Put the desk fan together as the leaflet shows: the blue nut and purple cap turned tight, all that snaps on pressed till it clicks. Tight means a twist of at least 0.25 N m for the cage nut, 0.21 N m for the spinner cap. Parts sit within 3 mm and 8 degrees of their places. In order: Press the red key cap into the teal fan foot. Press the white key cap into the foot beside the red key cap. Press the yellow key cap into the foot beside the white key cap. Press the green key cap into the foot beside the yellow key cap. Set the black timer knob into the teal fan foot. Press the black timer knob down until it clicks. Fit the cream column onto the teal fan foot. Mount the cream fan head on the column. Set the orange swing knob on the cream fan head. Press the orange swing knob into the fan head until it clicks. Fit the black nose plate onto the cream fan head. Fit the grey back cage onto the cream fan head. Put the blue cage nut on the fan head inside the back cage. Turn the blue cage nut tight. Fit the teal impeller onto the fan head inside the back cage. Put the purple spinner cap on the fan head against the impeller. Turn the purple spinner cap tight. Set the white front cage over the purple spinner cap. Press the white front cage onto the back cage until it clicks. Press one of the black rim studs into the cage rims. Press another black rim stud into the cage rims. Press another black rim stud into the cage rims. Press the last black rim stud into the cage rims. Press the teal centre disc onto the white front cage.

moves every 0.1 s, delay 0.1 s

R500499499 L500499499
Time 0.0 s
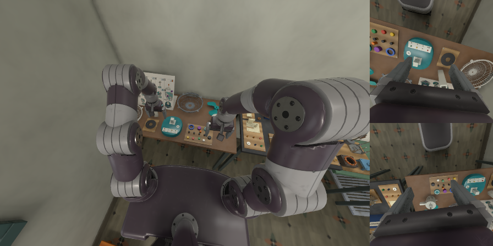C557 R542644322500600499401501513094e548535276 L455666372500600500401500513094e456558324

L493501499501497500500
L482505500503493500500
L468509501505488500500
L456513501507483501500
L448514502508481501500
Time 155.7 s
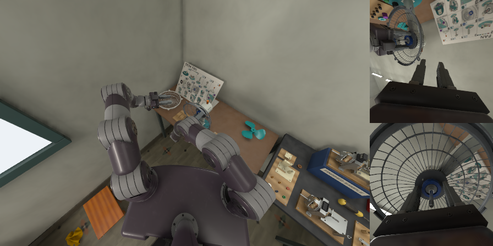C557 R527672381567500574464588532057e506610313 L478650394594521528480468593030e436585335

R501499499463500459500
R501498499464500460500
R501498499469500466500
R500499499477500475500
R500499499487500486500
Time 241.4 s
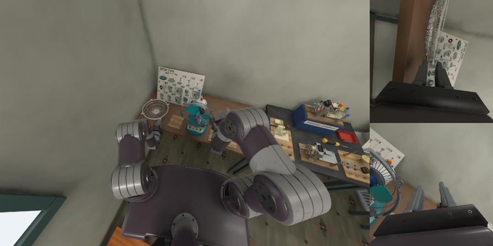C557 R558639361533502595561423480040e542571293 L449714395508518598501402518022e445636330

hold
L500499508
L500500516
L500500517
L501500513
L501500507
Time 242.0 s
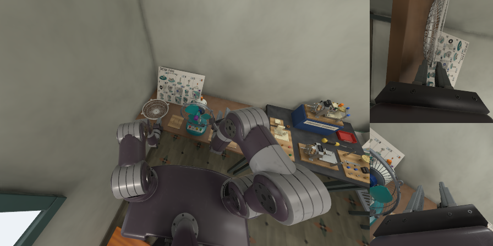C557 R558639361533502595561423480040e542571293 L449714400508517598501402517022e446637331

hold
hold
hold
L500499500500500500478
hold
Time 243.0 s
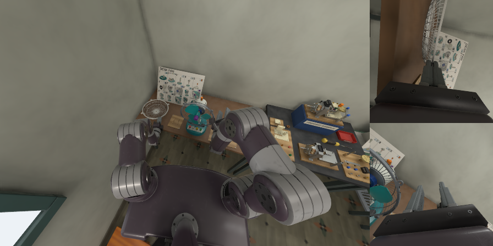C557 R558639361533502595561423480040e542571293 L449712403508516598502401516005e446637332

L501465499
L501467500
L501473500
L500483499
hold
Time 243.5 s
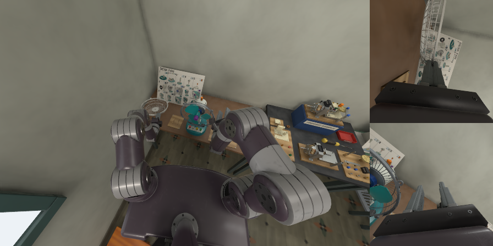C557 R558639361533501595561423480040e541571293 L449698402508519598501402519004e446621334

L500497500
hold
hold
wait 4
L501498499502500501500
R508500498500500500484 L501495494499501500500
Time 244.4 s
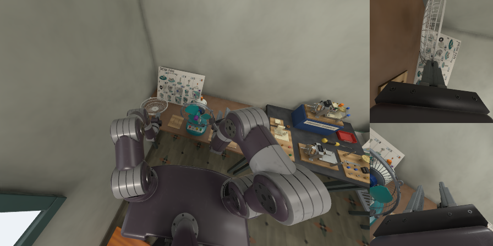C557 R558639361533502595561423480040e542571293 L449697402508518598501402518004e446619334

R521500497499500500500 L502490486494503498500
R538499494 L504483475488506495500
R553499491 L506477463483509493500
R547509489500504499500 L508471453481511491500
R524526486497511497500 L510468447480512489500
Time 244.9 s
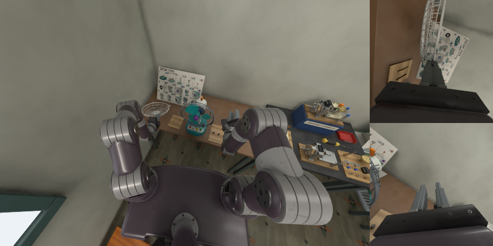C557 R575639358533502594560423481024e552570293 L450690390520536591497407538004e441604332

R501542484495513496500 L511468445480513488500
R489552481494511496500 L513468445481514488500
R490557477494510495500 L518468447483515487500
R497559474495510494500 L524468450484517487500
R502559473496510494500e474564531 L529470459485519487500
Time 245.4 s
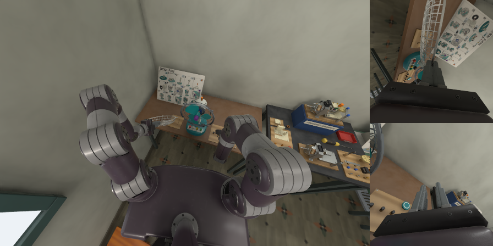C557 R576663350551506586550416477024e547589301 L458674363549557565492428569004e432574320

R503558473497510493500e472567530 L533473470486520487500
R498559475497509492500 L534477483486521487500
R489557476498506492500 L533479492486521487500
R473542483500500493500 L532478499486520487500
R454522495501494496500 L533480505485519487500
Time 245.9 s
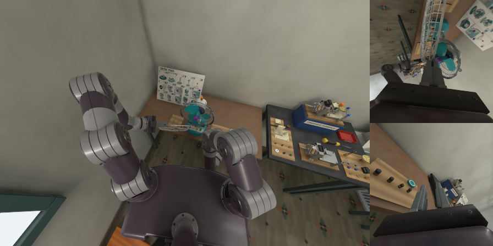C557 R573692337563501578534410473024e532622307 L474661352579556526507450586004e434562318

R443501507502489499500 L533481512483518487500
R440486515501487501500 L533482518481516487500
R443477519501487502500 L531483522480513487500
R445471521501489503500 L530484524480510488500
R447468521500490504500 L526486525482508491500
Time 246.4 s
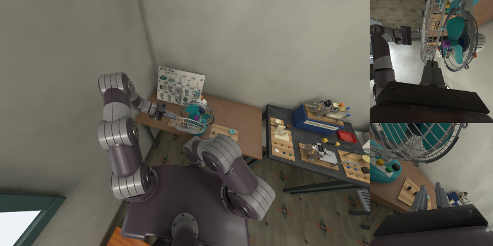C557 R544689343547497588538410477024e513625297 L490652360591537483526478594004e443571332

R448466521500491504500 L521489527487506493500
R453467519501492503500 L516493525492503496500
R460470517501493503500 L511497520
R470477514500494503500 L507499513
R482485511
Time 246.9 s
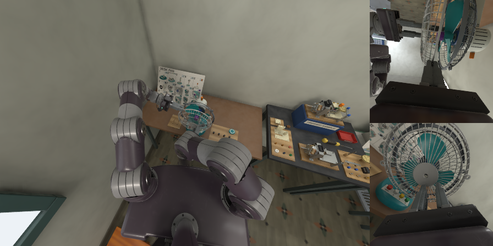C557 R519674354534500594546413483024e505607294 L498649373592526470533492594004e449585340

R491492507500498501500 L502499500500499499500
hold
R500498500
hold
hold
L501499499499500499500
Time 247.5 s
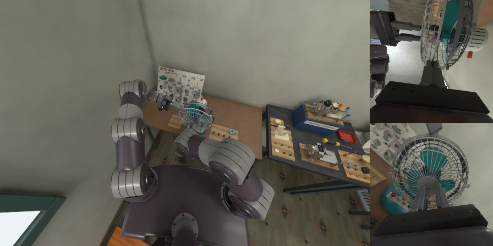C557 R515671357532501595548414484024e505603294 L499649373592526471532492594004e450586341

hold
hold
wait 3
L502498498
hold
hold
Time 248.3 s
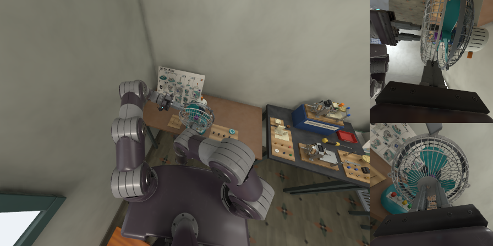C557 R516671357532500595548414484024e505603294 L499649373592525471532493595004e450586341

hold
L502499504499501498500
R501499500 L504499509499501496500
R503500505 L505499511499501496500
R504501510 L504498509
R505501511 L503500505
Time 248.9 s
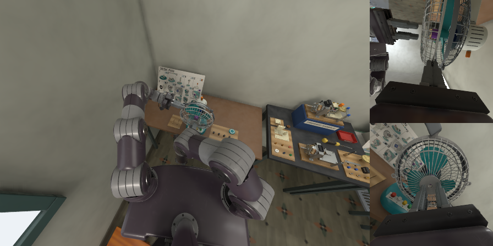C557 R516671358532500595548414484024e505603295 L500649377593521469533493594004e450591343

R504500509 L502501502
R503499506
R503499504
R502499502
hold
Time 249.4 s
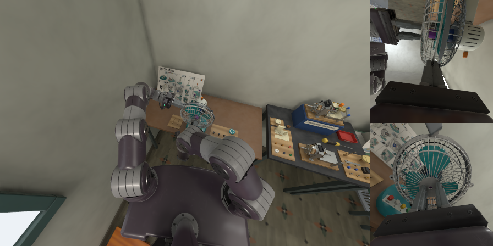C557 R517671363532500595548414484024e507604298 L501649378593521469533493594004e451593343

hold
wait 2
L501499497500500500510
L500499496500500500508
R501499499
hold
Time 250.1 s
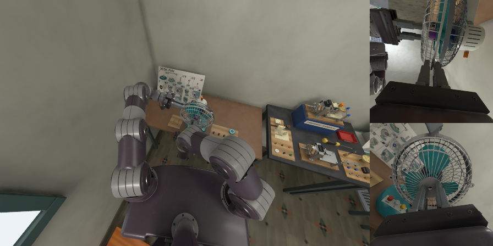C557 R517671363532500595548414484024e507604298 L500649378593521469533493594012e451593343

R501499499500501500500
hold
L501499498
hold
hold
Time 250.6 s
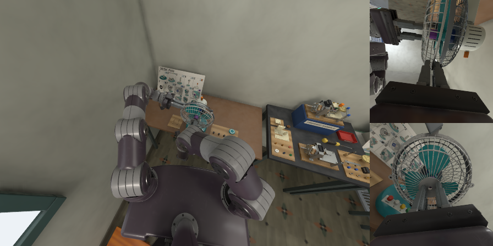C557 R517671363533500594548414484024e507604298 L500649378593521469533493594012e451593343

hold
L494498501
L488496503
L486496504
L488497503
L493498500
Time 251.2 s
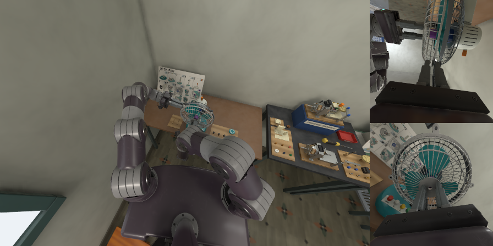C557 R517671363533500595548414484024e507604298 L496648379593521469533493594012e448594343

L499498499
hold
hold
hold
R502499502 L499497501506500500514
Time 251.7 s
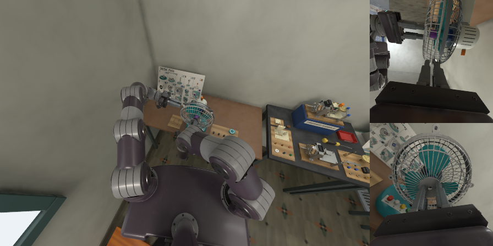C557 R517671363533500595548414484024e507604298 L494648380593521469533493594012e447594343

R503499505501499501500 L497494503512501501500
R503499505 L496492504518503502500
R503500503 L497491505522504503500
L498491505525506503500
R501499500 L499492503526508503500
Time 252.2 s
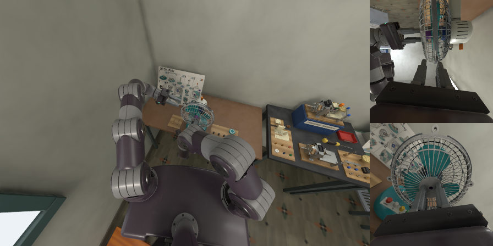C557 R518671365532500595549414484024e508604299 L493646382591530472536472589026e447589342

L501494502526510503500
L502495502525511503500
L503495502525512502500
L503495501524512502500
L503496500524513502500
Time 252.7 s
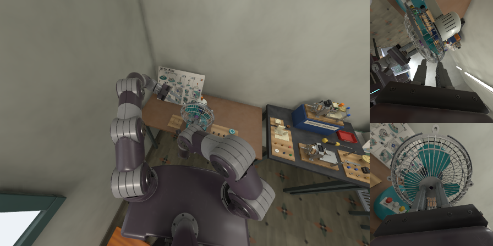C557 R518671365532500595549414484024e509604300 L493643384585546474552438559026e449582340

L504497499524514502500
L505499499523515502500
L505500499522516503500
L506502499521516503500
L507503498520515503500
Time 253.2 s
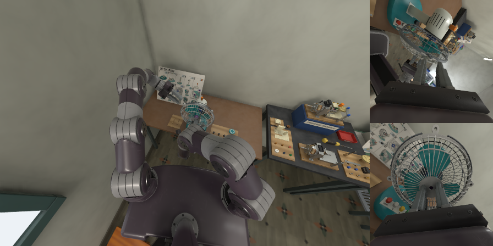C557 R518671365532500595549414484024e509604300 L494642384576560474564424514026e453576338

L507505497517513503500
L507505498514510504500
L507506497509506503500
L508506497505504502500
L505504497
